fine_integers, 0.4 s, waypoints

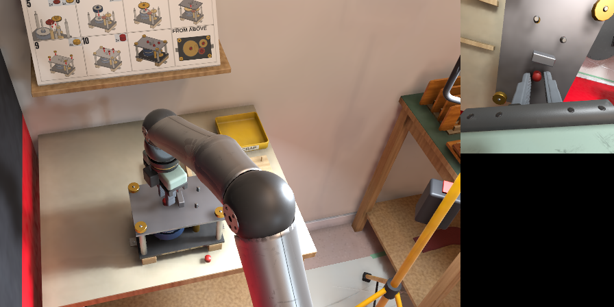R 584 -50 169, 0 -1 -100, -100 -3 0, 21. Base. Camera -40 268 1100, 52 -41 -74, -56 -82 6
58420,-5026,16870,22471,-21892,83,2079,0,0,0

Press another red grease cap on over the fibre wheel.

57849,-9980,19568,26526,-16752,15,2779,-3,-5,-4
